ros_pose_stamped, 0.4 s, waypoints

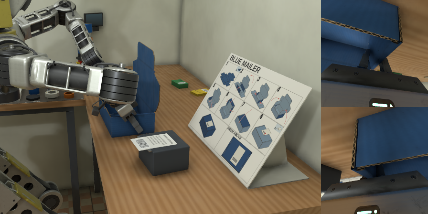R 425 -179 23, 52 -9 -85, 16 99 -1, 9. L 460 35 47, 54 -12 -83, 15 99 -5, 27. Base. Camera -49 -1215 527, 44 82 -35, 88 -47 2
right_pose: {position: {x: 0.4253, y: -0.1790, z: 0.0235}, orientation: {x: 0.077, y: 0.958, z: -0.025, w: 0.275}}
right_gripper: {position: 0.0090}
left_pose: {position: {x: 0.4602, y: 0.0352, z: 0.0469}, orientation: {x: 0.064, y: 0.955, z: -0.046, w: 0.284}}
left_gripper: {position: 0.0268}
base: {forward: 0.0000, left: 0.0000, turn_left: 0.000}

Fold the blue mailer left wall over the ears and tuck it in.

right_pose: {position: {x: 0.4257, y: -0.1783, z: 0.0195}, orientation: {x: 0.073, y: 0.956, z: -0.023, w: 0.284}}
right_gripper: {position: 0.0000}
left_pose: {position: {x: 0.4613, y: 0.0426, z: 0.0297}, orientation: {x: 0.075, y: 0.956, z: -0.022, w: 0.282}}
left_gripper: {position: 0.0242}
